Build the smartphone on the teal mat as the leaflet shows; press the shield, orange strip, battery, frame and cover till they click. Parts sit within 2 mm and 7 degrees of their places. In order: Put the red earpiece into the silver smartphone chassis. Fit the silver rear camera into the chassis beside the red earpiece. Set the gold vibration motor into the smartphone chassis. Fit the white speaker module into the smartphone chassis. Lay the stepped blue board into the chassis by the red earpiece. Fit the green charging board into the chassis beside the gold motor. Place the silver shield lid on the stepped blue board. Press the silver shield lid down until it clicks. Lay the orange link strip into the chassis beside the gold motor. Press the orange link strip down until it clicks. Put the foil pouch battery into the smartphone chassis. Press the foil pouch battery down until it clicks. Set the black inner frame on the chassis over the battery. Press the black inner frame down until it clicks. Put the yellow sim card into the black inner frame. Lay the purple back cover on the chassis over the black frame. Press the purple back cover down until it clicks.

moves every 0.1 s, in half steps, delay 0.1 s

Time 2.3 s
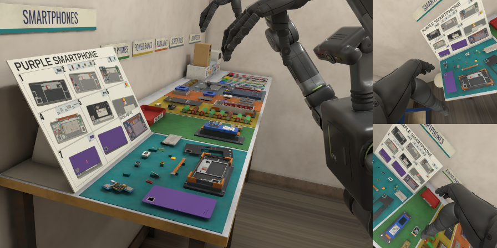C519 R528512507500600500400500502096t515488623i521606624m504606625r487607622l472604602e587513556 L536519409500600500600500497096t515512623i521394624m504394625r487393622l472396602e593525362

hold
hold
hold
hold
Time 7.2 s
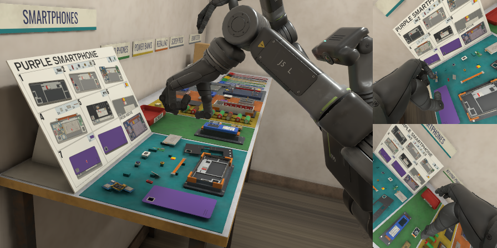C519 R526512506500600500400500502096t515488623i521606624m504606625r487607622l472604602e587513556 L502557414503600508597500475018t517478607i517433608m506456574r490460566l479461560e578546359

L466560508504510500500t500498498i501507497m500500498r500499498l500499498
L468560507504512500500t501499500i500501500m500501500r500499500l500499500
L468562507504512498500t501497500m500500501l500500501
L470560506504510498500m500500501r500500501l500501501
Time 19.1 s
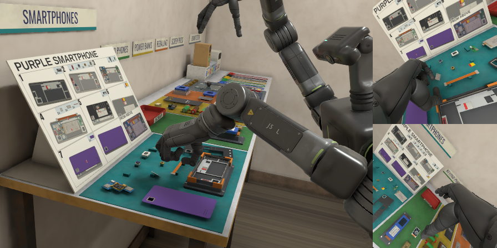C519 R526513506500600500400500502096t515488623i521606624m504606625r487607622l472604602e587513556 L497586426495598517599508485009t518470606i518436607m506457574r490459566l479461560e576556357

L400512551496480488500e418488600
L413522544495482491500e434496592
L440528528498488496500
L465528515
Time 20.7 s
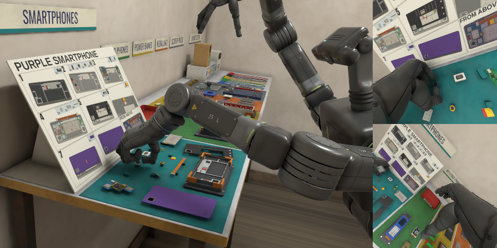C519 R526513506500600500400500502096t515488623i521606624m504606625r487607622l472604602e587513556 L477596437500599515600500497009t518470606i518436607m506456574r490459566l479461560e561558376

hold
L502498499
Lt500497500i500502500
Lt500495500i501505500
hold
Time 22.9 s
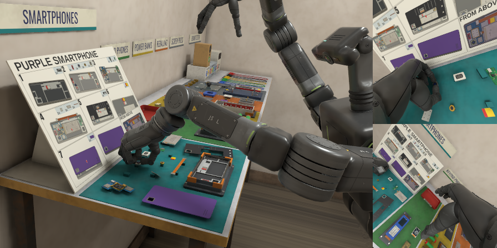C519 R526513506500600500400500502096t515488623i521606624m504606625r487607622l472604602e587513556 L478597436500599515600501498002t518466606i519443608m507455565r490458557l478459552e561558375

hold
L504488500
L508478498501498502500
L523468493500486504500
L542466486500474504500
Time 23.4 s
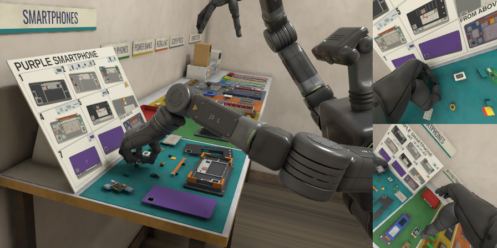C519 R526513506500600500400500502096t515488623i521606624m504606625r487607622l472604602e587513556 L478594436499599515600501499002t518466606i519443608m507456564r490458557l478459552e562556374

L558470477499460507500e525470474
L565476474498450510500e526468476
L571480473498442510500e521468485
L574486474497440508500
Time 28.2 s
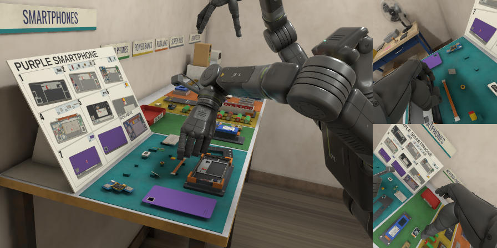C519 R526513506500600500400500502096t515488623i521606624m504606625r487607622l472604602e587513556 L502587435484599498524505597008t518469607i518437608m507456573r490459563l478461558e563531400

L463524530r500500502
L483522515r500500502
L496514504
hold
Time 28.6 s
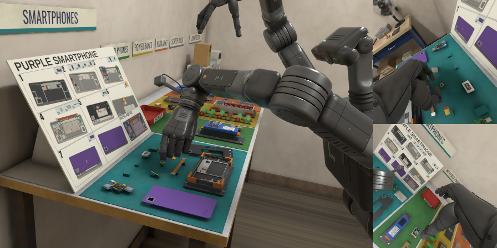C519 R526513507500600500400500502096t515488623i521606624m504606625r487607622l472604602e587513556 L495592440485599503524501597007t518469607i518437608m507456574r490459565l479461560e560535404

hold
L502498499502500499500
hold
hold
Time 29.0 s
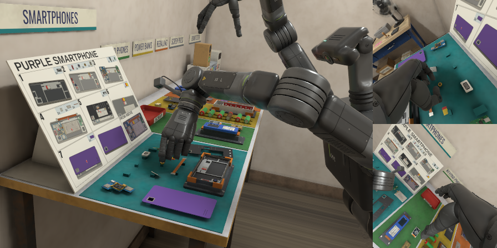C519 R526513506500600500400500502096t515488623i521606624m504606625r487607622l472604602e587513556 L495593440485599504524500597007t518469607i518437608m507456574r490459566l479461560e559535404

L500502500
L496508500
L494514501
L494514501
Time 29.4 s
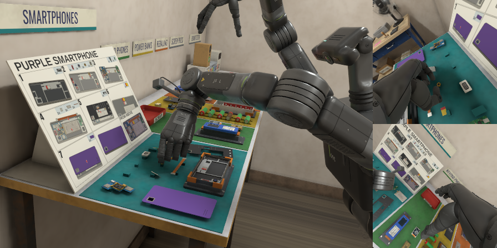C519 R526513507500600500400500502096t515488623i521606624m504606625r487607622l472604602e587513556 L494594441485599504524500597007t518469607i518437608m507456574r490459566l479461560e559537405

L498512501e498504505
L500510500
hold
hold
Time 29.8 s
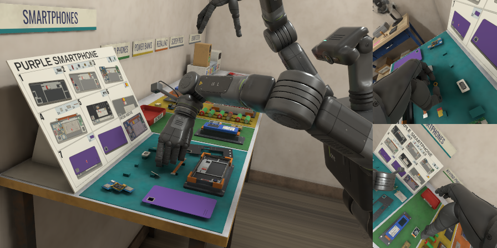C519 R526513506500600500400500502096t515488623i521606624m504606625r487607622l472604602e587513556 L493597441485599504524500597007t518469607i518437608m507456574r490459566l479461560e558537405

hold
Lt500495500i501506500
hold
Li501506500
Li501506500
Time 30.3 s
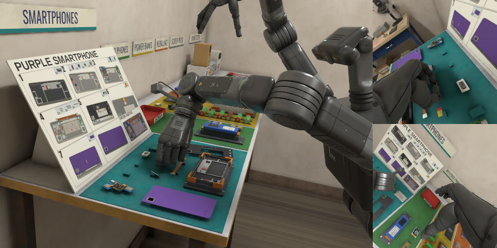C519 R526513507500600500400500502096t515488623i521606624m504606625r487607622l472604602e587513556 L493597441485599504524500597000t518465607i519442609m507456574r490459566l479461560e558537405

Lt500503499i500501499
Lt500500498i500502498m500500499r500500499l500500499
Lt500498498i500502498m500500497r500500497l500500497
Lt500496498i500504498l501500497
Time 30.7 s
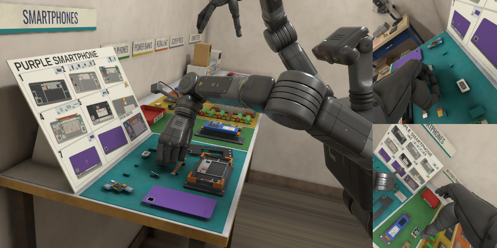C519 R526513507500600500400500502096t515488623i521606624m504606625r487607622l472604602e587513556 L493597441485599504524500597001t518466606i519444607m507456573r490459564l479461558e558537405

Lt500498499i500503499m500500497r500500497
Lm500500497r500500497l501499498
Lm500500497r500499498
Ll500499499
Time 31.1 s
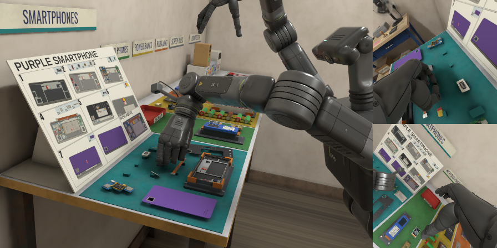C519 R526513507500600500400500502096t515488623i521606624m504606625r487607622l472604602e587513556 L493597441485599504524500597000t518466606i519444608m507456569r490459561l479460555e558537405

hold
hold
L504488500
L511476499500504500500
L529464499498512501500
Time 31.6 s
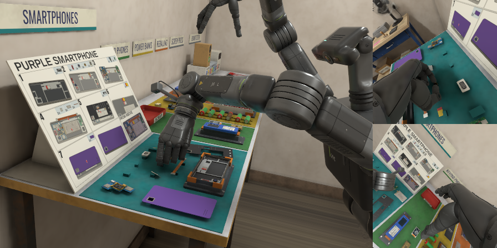C519 R526513507500600500400500502096t515488623i521606624m504606625r487607622l472604602e587513556 L494595441486599504525500597000t518466606i519444608m507456568r490459561l479460555e559536405

L551460499496524502500
L581462501493540504500e539456444
L602472502493552504500e548454431
L606488502493554504500
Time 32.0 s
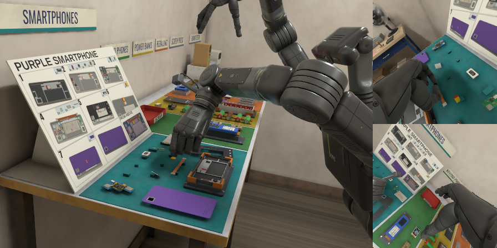C519 R526513507500600500400500502096t515488623i521606624m504606625r487607622l472604602e587513556 L508588441484599503548505588000t518466606i519444608m507456568r490459561l479460555e566528394

L595502501493550504500
L568518502495534503500i501504498m500500499r500500499l500500499
L537522502498518501500t500497499i501505498m500500498l500499499
L516516501r500500498l500499499
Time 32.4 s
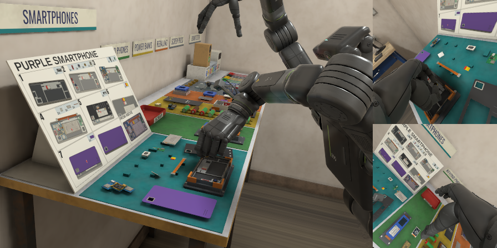C519 R526513506500600500400500502096t515488623i521606624m504606625r487607622l472604602e587513556 L522591442483598504568509573000t518466606i519444608m507456567r490459560l479460554e571526385

Lt500498499i501504498r500500499
Lm500500501
Li500503498r500500501l500501501
hold
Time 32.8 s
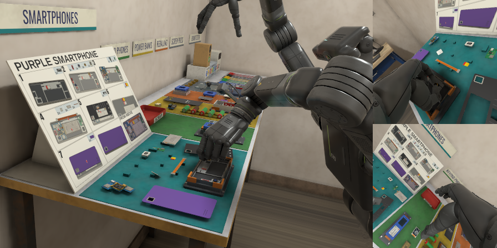C519 R526513506500600500400500502096t515488623i521606624m504606625r487607622l472604602e587513556 L523592442483598505568508572000t518466607i519445608m507456567r490459559l478459554e571527385

L500500500
L502504499503500501500
L502508499
L502508499
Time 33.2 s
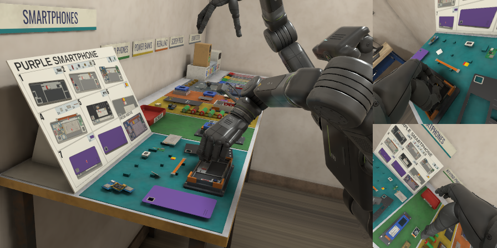C519 R526513506500600500400500502096t515488623i521606624m504606625r487607622l472604602e587513556 L523593442483598506568508573000t518466607i519445608m507456568r490459560l478460555e571527384

L502504499
hold
hold
Lt500498499i500502499
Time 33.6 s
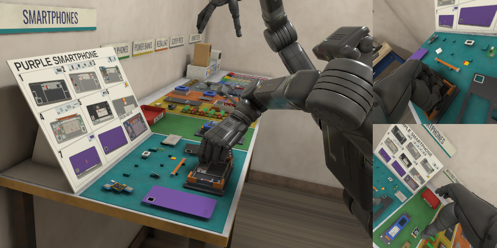C519 R526513506500600500400500502096t515488623i521606624m504606625r487607622l472604602e587513556 L523593442483598506568508573000t518466607i519445608m507456568r490459560l478460555e571528384

Lt500499500i500501500
Lt500501500i500499500
Lt500502500i500498500
Lt500503500i500497500
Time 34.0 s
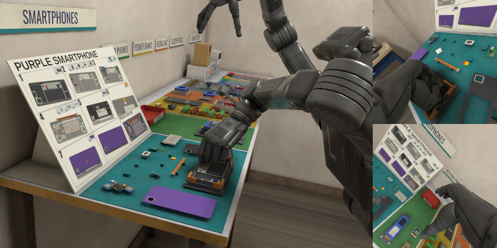C519 R526513506500600500400500502096t515488623i521606624m504606625r487607622l472604602e587513556 L523593442483598506568508573002t518467606i519444608m507456568r490459560l478460555e571528384

Li499495500m500500502r500500502l500500502
Lt500500499m500500505r500502503
Lt500499500
Lr500500502l500500502
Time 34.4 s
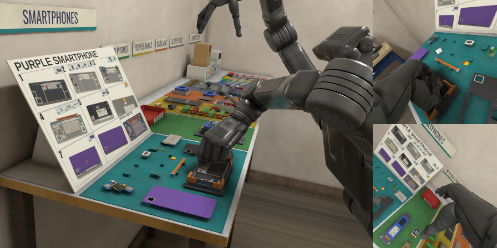C519 R526513506500600500400500502096t515488623i521606624m504606625r487607622l472604602e587513556 L523593442483598506568508573005t518468606i518439608m507456572r490460563l478460557e571528384

Lm499500502r500500502
Lr500500502
Lr500500502l501500501
Lm500500501l501501501
hold
L498490501500502500500
L490478503500506500500
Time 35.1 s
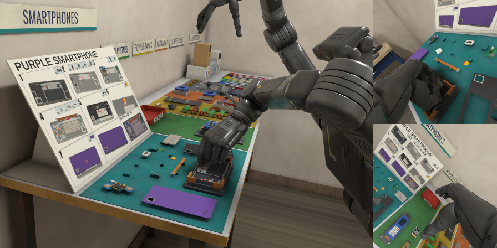C519 R526513506500600500400500502096t515488623i521606624m504606625r487607622l472604602e587513556 L522593442483598506569508572005t518468606i518439608m506457574r490460566l479461559e571528384

L468468507502520499500t500505500i500495499e506500490
L437468514503542496500e504510478
L413474519503560496500e496526470
L403484522503570496500e486540473
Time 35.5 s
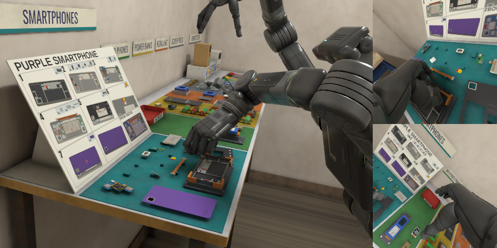C519 R526512506500600500400500502096t515488623i521606624m504606625r487607622l472604602e587513556 L512587444487599511584505553012t518472606i518434607m506456574r490460566l479461559e572529381

L399492522503574496500e478550480
L399498522502576495500e470556493
L402504523502572495500e462556510
L407512525501566497500
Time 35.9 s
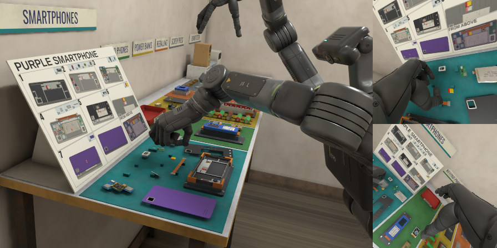C519 R526513506500600500400500502096t515488623i521606624m504606625r487607622l472604602e587513556 L492587449499599515600500506012t518472606i518434607m506456574r490460566l479461559e566539380

L428520521502552499500
L457528513502530499500
L480522505501512502500
L495510503501504502500
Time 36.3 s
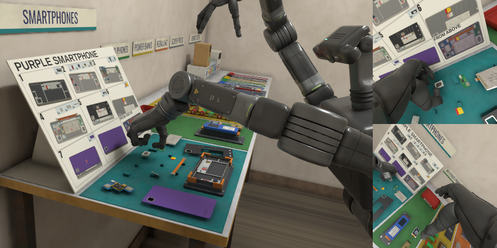C519 R526513506500600500400500502096t515488623i521606624m504606625r487607622l472604602e587513556 L481592451504599515598499481012t518472606i518434607m506456574r490460566l479461559e560547384

hold
L503498501
hold
L503500501
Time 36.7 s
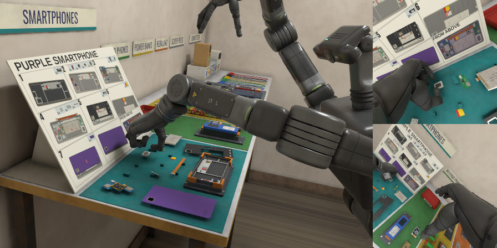C519 R526513506500600500400500502096t515488623i521606624m504606625r487607622l472604602e587513556 L481592452504599516598500480012t518472606i518434607m506456574r490460566l479461559e560548384

L502504504
L504508507
L505512509
L505514509
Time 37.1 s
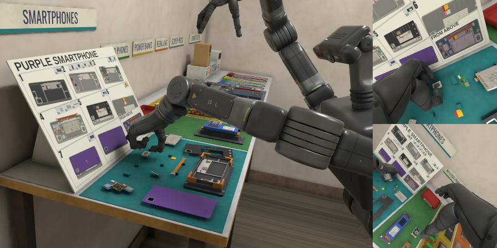C519 R526513506500600500400500502096t515488623i521606624m504606625r487607622l472604602e587513556 L481594453503599516598500481012t518472606i518434607m506456574r490460566l479461559e560548384

L503514505
L502510504500498500500
L503504501
hold
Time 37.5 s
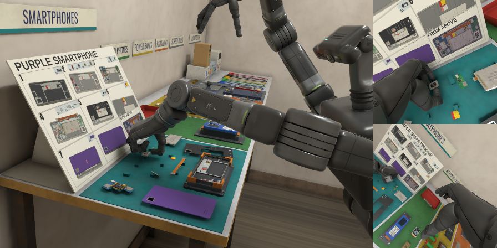C519 R526513506500600500400500502096t515488623i521606624m504606625r487607622l472604602e587513556 L481597454504599515598499481012t518472606i518434607m506456574r490460566l479461559e559549384

hold
Lt500497500i500502500
Lt500495500i500505500
hold
Li500505500
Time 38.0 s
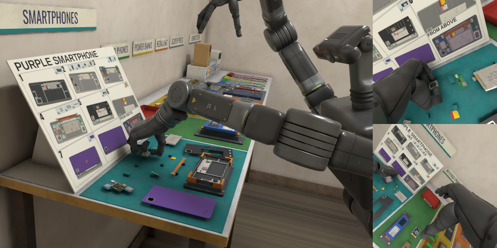C519 R526513506500600500400500502096t515488623i521606624m504606625r487607622l472604602e587513556 L481597453503599515598499481006t518468606i518437608m506456574r490460566l479461559e559549384

Li501505500
Lt500499500i501505500
L502498499t500501499i500501499
Lt500498498i500502498m500500497r500499498l500499498
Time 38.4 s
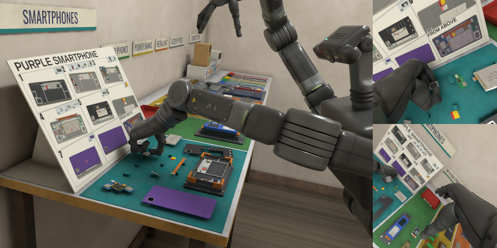C519 R526513506500600500400500502096t515488623i521606624m504606625r487607622l472604602e587513556 L481597453503599515598500481005t518469607i518441608m506456574r490460566l479461559e559549384

Lt500497498r500500497l501500497
Lt501496499i501504499m500500497r500500497l501500497
Lm500500497r500500497l501500498
Lm500500497r500500497l500500498
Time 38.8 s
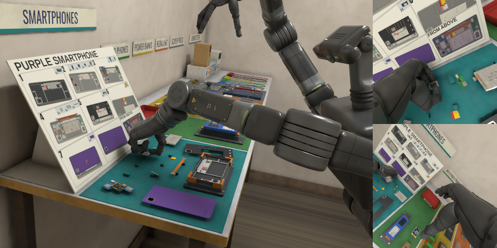C519 R526513506500600500400500502096t515488623i521606624m504606625r487607622l472604602e587513556 L481597453503599515598500481004t518468607i519440608m506456570r490460562l479461556e559549384

Lt500496498i500504498m500500497r500500497l500500498
hold
L504494500m500500497r500499498l500499498
L506484499
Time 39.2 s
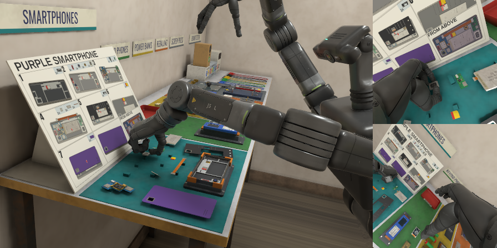C519 R526513506500600500400500502096t515488623i521606624m504606625r487607622l472604602e587513556 L481597453504599515598499481004t518468607i518440608m506456567r490460559l479460553e560549384

L514474497500492500500e506482499
L530470496499480498500m500499499r499499499l500499499e513470495
L546472493500466496500e520460495
L556472492502456495500e522454495
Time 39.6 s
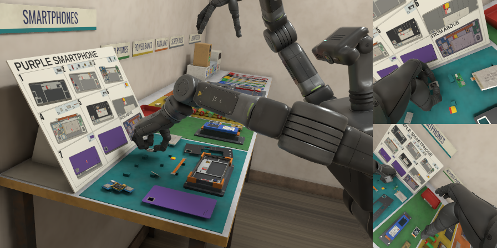C519 R526513506500600500400500502096t515488623i521606624m504606625r487607622l472604602e587513556 L486592453503599516600498494005t518468607i518440608m506456565r490458558l478459552e562543383

L562478489502448495500
L566482489502444495500
L569488490504442494500
L567490491504440494500
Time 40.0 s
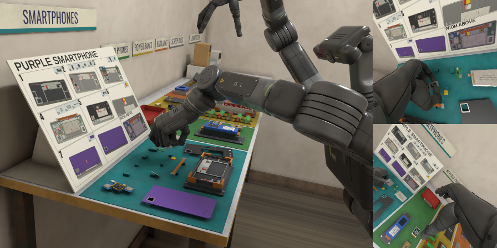C519 R526513506500600500400500502096t515488623i521606624m504606625r487607622l472604602e587513556 L499588451500598518595495531005t518468607i518440608m506455565r490458558l478459552e567535382

L567492491504440494500e513466518
L569494490505440493500e514466520
L569494490505440493500e512470519
L569496490506440495500e509476518
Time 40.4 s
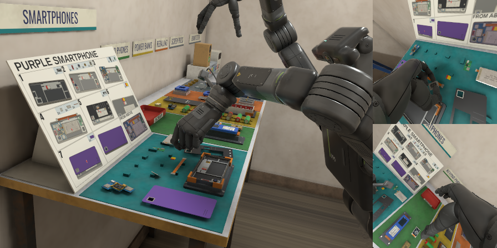C519 R526513506500600500400500502096t515488623i521606624m504606625r487607622l472604602e587513556 L512587449495598521574490566005t518468607i518440608m506455565r490458558l478459552e570529385

L572498491506440495500e509476518
L572502491507440496500
L567504491505444497500
L563508493505450497500
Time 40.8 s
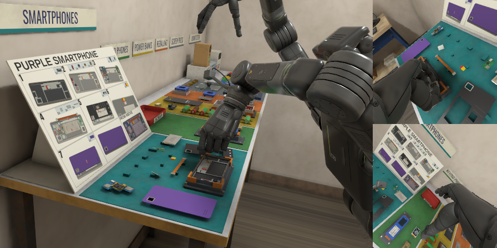C519 R526513506500600500400500502096t515488623i521606624m504606625r487607622l472604602e587513556 L525588447487597522542485589005t518468607i518440608m506455565r490458558l478459552e572524388

L553514494505460497500
L536518495504476498500
L519516497
L509508500499498498500
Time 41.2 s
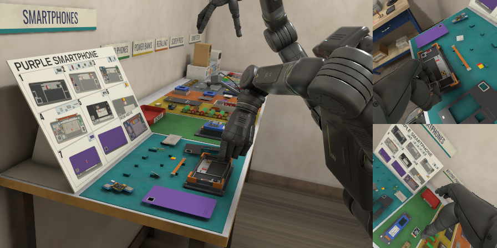C519 R526513506500600500400500502096t515488623i521606624m504606625r487607622l472604602e587513556 L532591446484596521524483595005t518468607i518440608m506455565r490458558l478459552e572524388

hold
hold
L500498500
hold
L500502500501502502500
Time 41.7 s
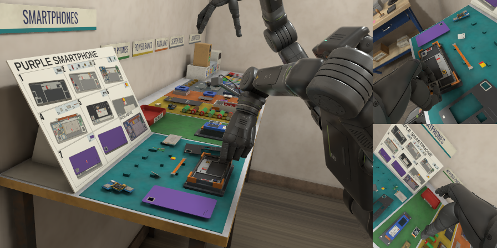C519 R526513506500600500400500502096t515488623i521606624m504606625r487607622l472604602e587513556 L533591446485597521524483596005t518468607i518440608m506455565r490458558l478459552e572524389

L500506500
L501508497501502502500
L502506499
L502502499
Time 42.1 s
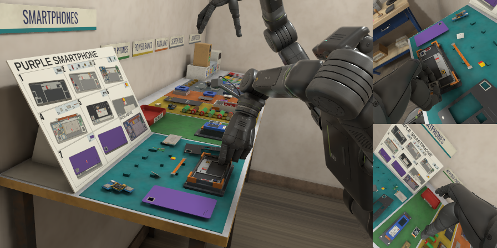C519 R526513506500600500400500502096t515488623i521606624m504606625r487607622l472604602e587513556 L532593446484596522525483595005t518468607i518440608m506455565r490458558l478459552e571525388

hold
hold
Lt499498499i500502499
Lt500500501i500501500
Lt500501500i500499500
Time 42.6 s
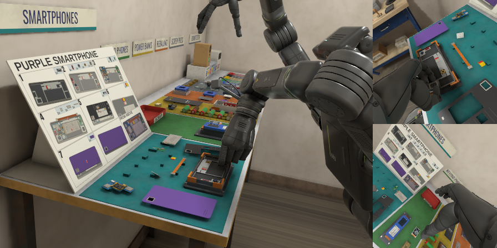C519 R526513506500600500400500502096t515488623i521606624m504606625r487607622l472604602e587513556 L532593446484596522525483595005t518468607i518440608m506455565r490458558l478459552e571525388

Lt500502500i500498500
Lt500503500i499497500
Lt500503500i499497500
Lt500503500i499497500
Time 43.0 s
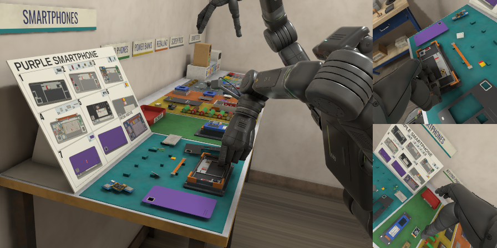C519 R526513506500600500400500502096t515488623i521606624m504606625r487607622l472604602e587513556 L532593446484596522525483595008t518470607i518438608m506455565r490458558l478459552e571525388

hold
Li500499500
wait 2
L496484496498504501500
L485472488498510501500t499503500i499496500m500500501r500500501l500501501
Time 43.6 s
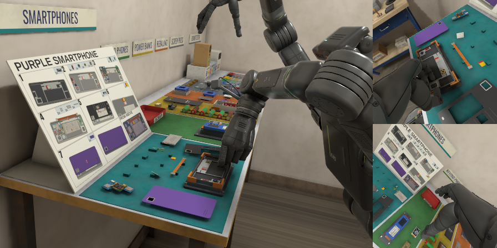C519 R526513506500600500400500502096t515488623i521606624m504606625r487607622l472604602e587513556 L532593446484596522526483595012t518472607i518436608m506455565r490458558l478459552e572524388

L457466472496530502500t499505500i499493500m500501505r500501504l501502503e514502466
L433472456496552500500t499504500m500501507r500501504l501503503e517516444
L418480445494568501500i500497500m500500506r500500504l500501505e517530431
L415486442495574503500m500500504r500499503e515542427
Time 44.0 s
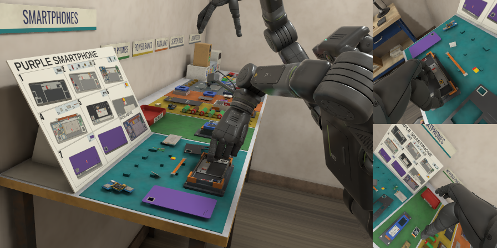C519 R526513507500600500400500502096t515488623i521606624m504606625r487607622l472604602e587513556 L523588439489597522548485586019t517477607i517429608m506457571r490460562l479461555e575527379

L414490445494574505500r500500502e512544436
L417492448494574505500m500500502r500500502l501500502
L417496448494574505500
L416498448495576507500
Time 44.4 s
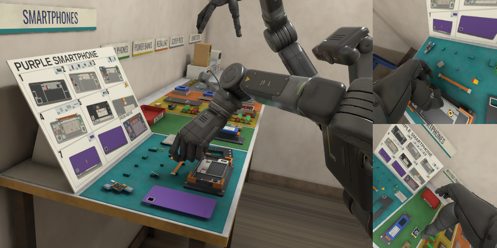C519 R526512506500600500400500502096t515488623i521606624m504606625r487607622l472604602e587513556 L506586428499598521585489552019t517477607i517429608m506456574r490459565l479461559e577536367

L416500448496576509500r500501501
L417500448497574508500e487548484
L417504448498572510500e477546498
L419506451500572509500
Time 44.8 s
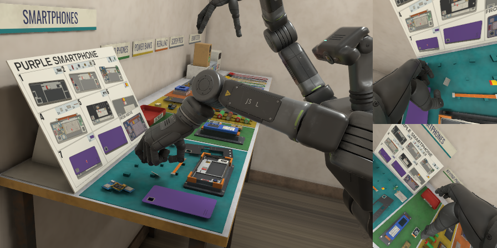C519 R526513506500600500400500502096t515488623i521606624m504606625r487607622l472604602e587513556 L489587417506598517600494503019t517477607i517429608m506456574r490460566l479461559e575546363

L422510452500568509500
L428512456499560507500
L448518468499544507500
L471522483500524504500
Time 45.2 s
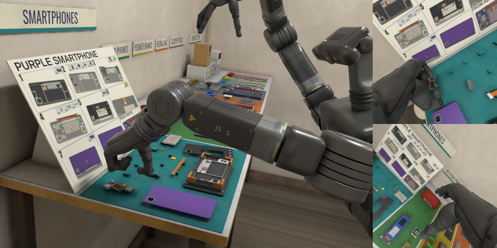C519 R526513506500600500400500502096t515488623i521606624m504606625r487607622l472604602e587513556 L474589408508599514592498460019t517477607i517429608m506456574r490460566l479461559e565555371

L489516492
L498504496499502503500
hold
hold
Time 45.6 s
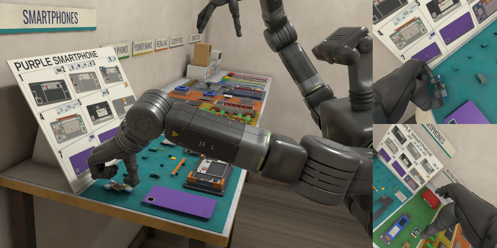C519 R526512506500600500400500502096t515488623i521606624m504606625r487607622l472604602e587513556 L471592406507599514589500454019t517477607i517429608m506456574r490460566l479461559e564557372

hold
L504504504
L506508508
L507512510
